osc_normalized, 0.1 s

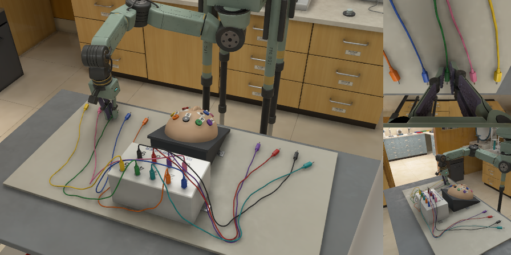R 656 -292 32, -15 0 -99, 0 -100 0, 11. Base. Camera 1649 409 896, -73 -30 -62, -37 93 -2

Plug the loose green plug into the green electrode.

[0.001, 0.003, 0.034, 0.000, 0.000, 0.000, 1.00, 0.000, 0.000, 0.000]
